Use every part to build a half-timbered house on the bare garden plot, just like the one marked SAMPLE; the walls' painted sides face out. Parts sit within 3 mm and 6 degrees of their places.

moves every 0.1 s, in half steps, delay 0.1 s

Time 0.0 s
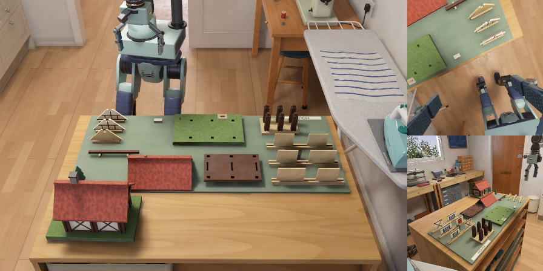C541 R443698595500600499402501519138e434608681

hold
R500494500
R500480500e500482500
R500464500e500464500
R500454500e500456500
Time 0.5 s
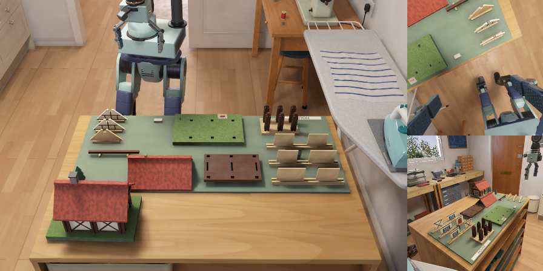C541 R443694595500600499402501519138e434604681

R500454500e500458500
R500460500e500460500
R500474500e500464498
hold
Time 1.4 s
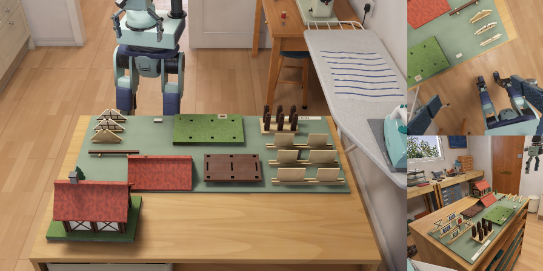C541 R443685595500600499402501519138e434595681

B503504502
B507509505
B511515507
B516520510
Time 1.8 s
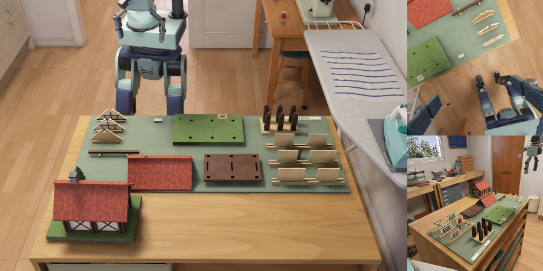C541 R447685592501600499402501518138e437595677

B519525512
B522529514
B524532515
B526534517
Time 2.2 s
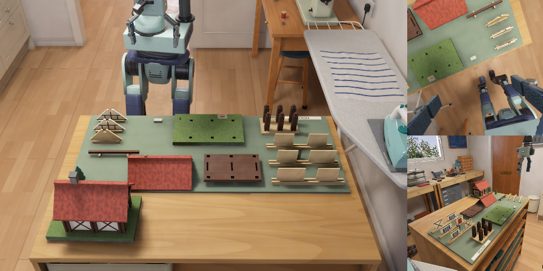C541 R462685581500600499401501514138e449595666

B527536517
B528536518
B527536518
B526535517
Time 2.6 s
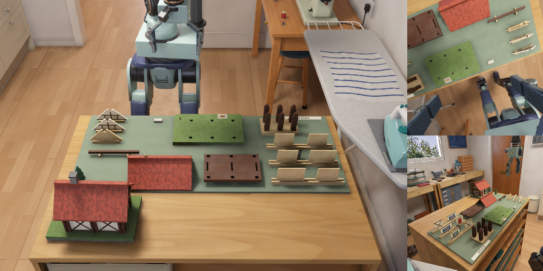C541 R482685568500600499400500509138e464595652

B525533516
B523530515
B520527513
B517523511
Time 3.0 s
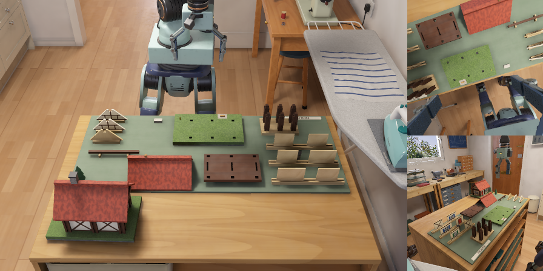C541 R500685558500600500400500504138e478595641

B514518509
B510513506
B506507503
hold
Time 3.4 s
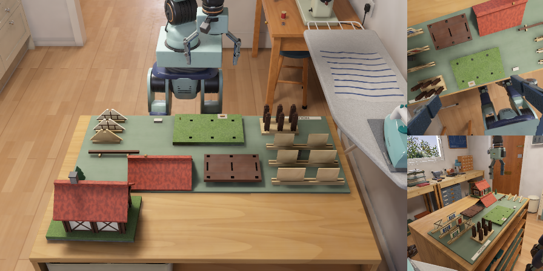C541 R508686554500600500400500502138e484595636

hold
hold
hold
hold
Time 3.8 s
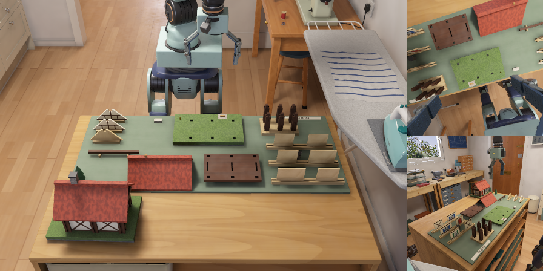C541 R508685554500600499400500502138e484595636

R488494494500500500460
R472490486500498500460
R448506474500494500460
R428526462500488500460
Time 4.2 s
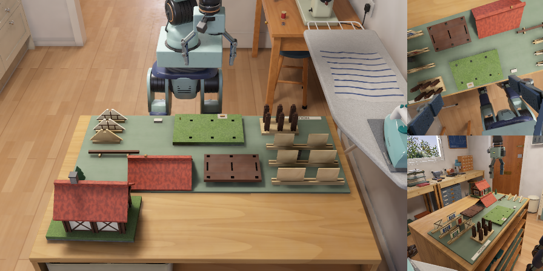C541 R500686550500600499400500499114e484595635

R412538452500476500460
R402544448500464500460
R398546448500456500460
R398546448500450500470
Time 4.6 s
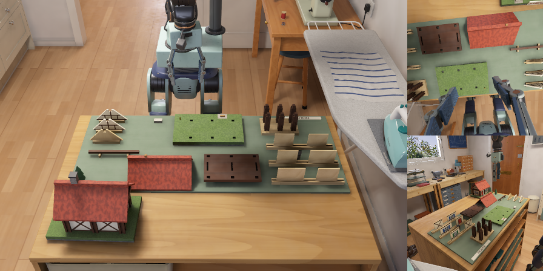C541 R481694540501600500403501475063e483598623

R400546450498448500500
R398546448498448502500
R400544448498448502500
R402546448498448500500
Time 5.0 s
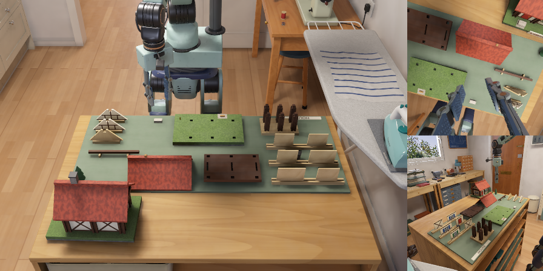C541 R459704528501600500420501440047e478605608

R402546450498448500500
R400546448498448500500
R400546446498448502500
R400546446498448502500
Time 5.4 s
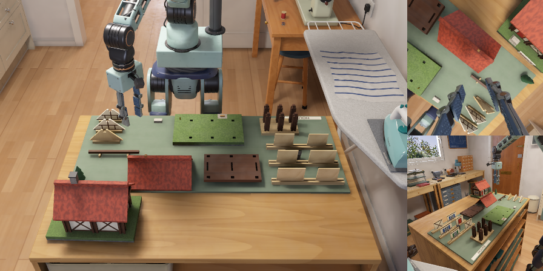C541 R437715516501600501449501414047e466616593

R400546448496448500500
R400546450496450500500
R400546448498454500500
R404546446498460502500
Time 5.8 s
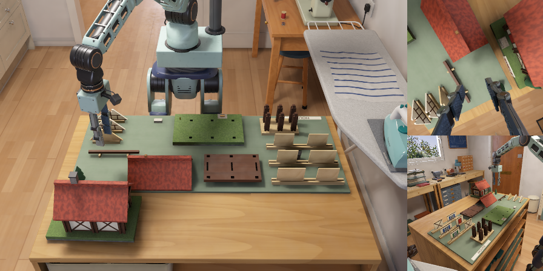C541 R415725504501600500484501401047e451634581

R412544452498474502500
R426538460498484500500
R452532472
R474528484498498502500
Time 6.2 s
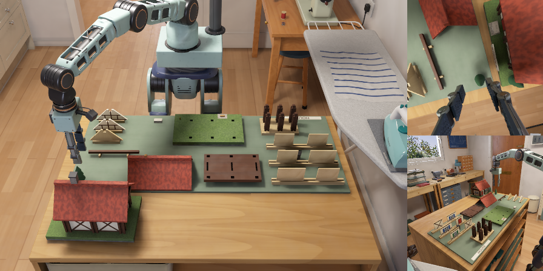C541 R399734496502600501498501400047e439659573

R492512492
hold
R500498498
hold
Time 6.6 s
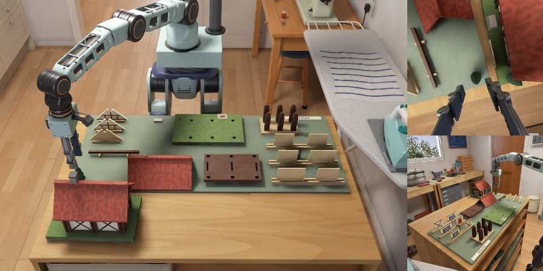C541 R398735495501600500498500400047e439662573

R500502498
R500514498
R500532496
R502554496
R502566498498500500500
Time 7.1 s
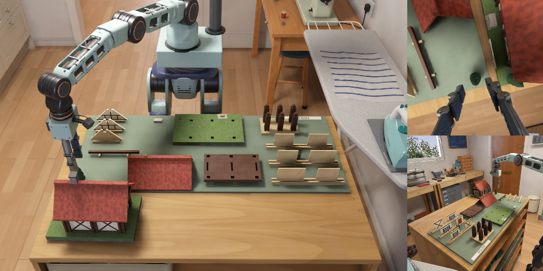C541 R398740494500600500498500400047e438665572

R500570500
R498564500498500498500
R500550500
R500530498
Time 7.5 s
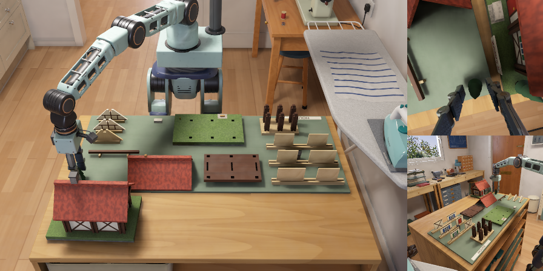C541 R398755494502600499498499400047e438669572

R500514500
hold
hold
R500498500
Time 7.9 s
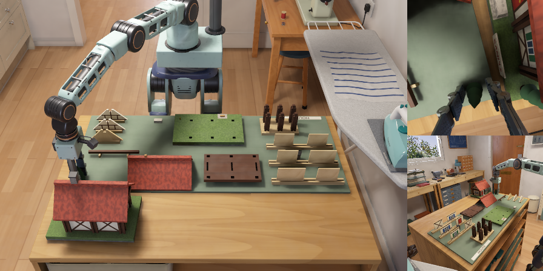C541 R398757494501600499498499400047e437670572

hold
hold
R500500500500500500480
hold
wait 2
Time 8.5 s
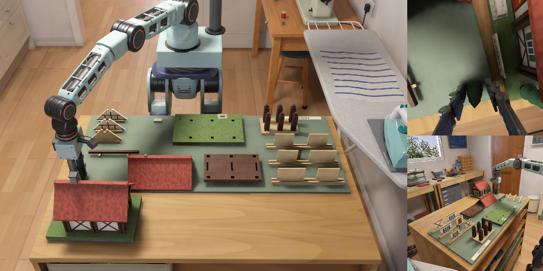C541 R398757494501600499498499400033e437670572

hold
hold
R500500500500500500493
R500500500500500500504
hold
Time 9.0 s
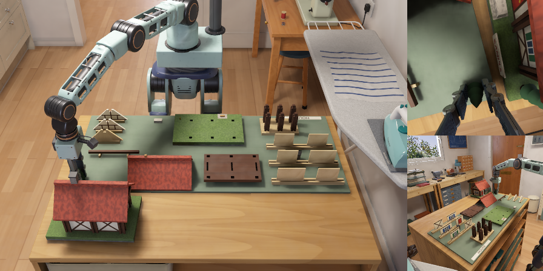C541 R398757494501600499498499400032e437670572

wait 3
R502486502
R508470508
R526464522
R546470540e536388520
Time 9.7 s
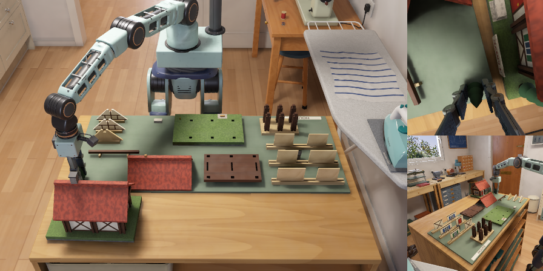C541 R399753496501600498498498400032e439660573

R564476558
R576484574
R584492580
R588496582
